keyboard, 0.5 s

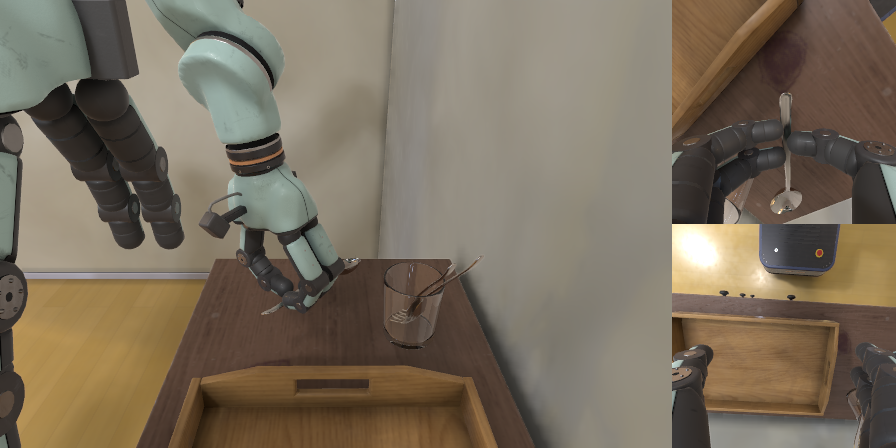R -139 157 204, 0 100 0, -1 0 100, 152, tips 0 -92 177, 15 90 178, -15 90 178. L -48 343 453, 19 98 -1, -78 15 60, 2, tips 0 15 159, 15 -10 160, -15 -9 159. Camera 423, 1 47 88, 100 -1 0

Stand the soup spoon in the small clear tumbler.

L> d37 r60 w3 k15 q13 l2 x2
